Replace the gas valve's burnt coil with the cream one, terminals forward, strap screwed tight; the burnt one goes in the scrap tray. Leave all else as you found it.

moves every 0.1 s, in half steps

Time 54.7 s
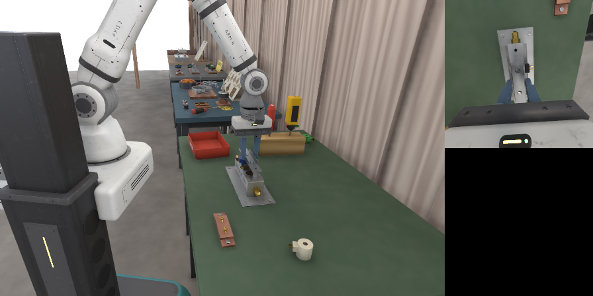C524 R523592440500600500402500481027e465460436

hold
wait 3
R500496500
R500490500
R502478499
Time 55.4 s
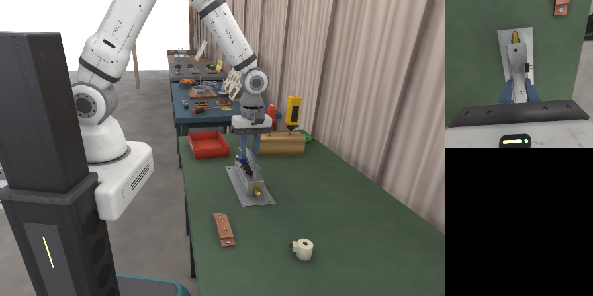C524 R523592440500600500402500481027e464460436

R507472500
R535484507
R567506513
R586530516
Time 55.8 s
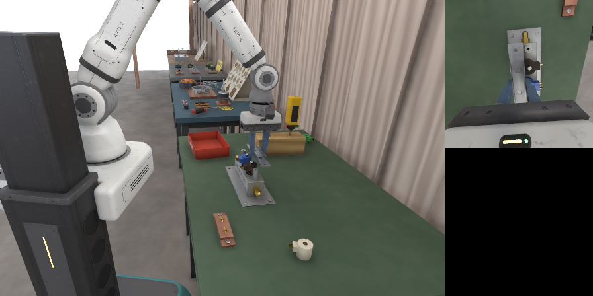C524 R532590442500600500402500481027e466461436

R589546517
R581560515
R572570514
R560568511
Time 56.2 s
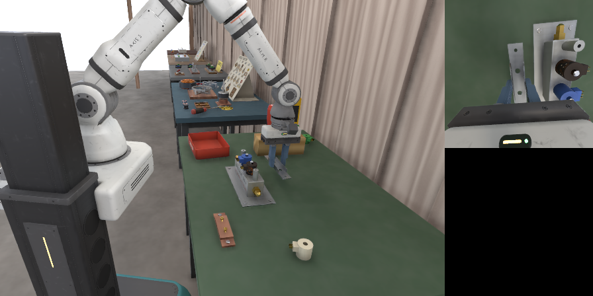C524 R548603445499600500402499481027e482474438

R545558507
R525544504
R510532503
R501522502
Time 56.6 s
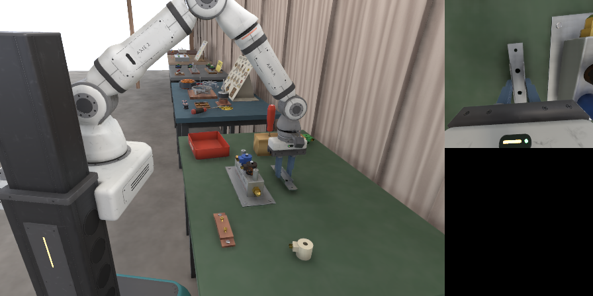C524 R552611446500600500402500481027e490482439

R500518500
R500514500
R500510500500500500515
R500504500
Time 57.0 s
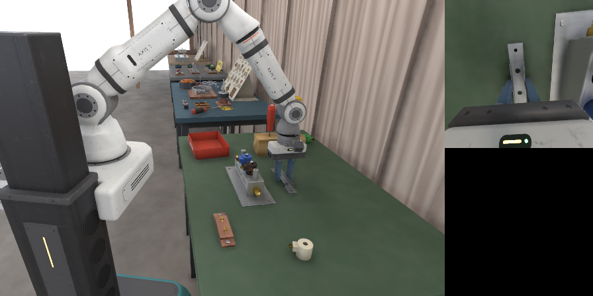C524 R552614446500600500402500481027e491484440

hold
hold
hold
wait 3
R500492500
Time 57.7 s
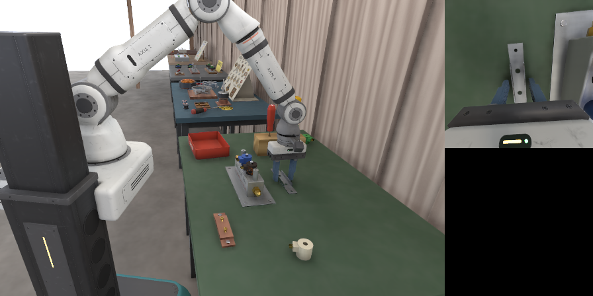C524 R552614446500600500402500481042e491484440

R500480500
R499462498
R496450498502502499500
R490444497504514495500
